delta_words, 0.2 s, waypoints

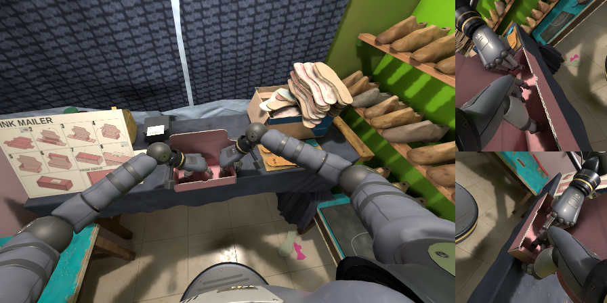R 11 594 395, 9 99 10, -98 10 -17, 16, tips 14 21 124, 16 60 123, 6 44 66, -10 42 57, -22 42 52. L -119 610 382, -3 99 14, -97 0 -24, 60, tips 11 3 124, 14 -98 125, 6 -44 73, -10 -41 65, -21 -40 58. Base. Head -10 50. Camera 1376, 0 76 65, 100 0 0

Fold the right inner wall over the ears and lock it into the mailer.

R up 2 away 2 tipleft 1 open 8t501498500i499512503m500500506r500499505l501498505 L left 4 down 15 near 1 tipnear 1 close 1t503500500i500501500m500500500r500500500l500500499 B500500500
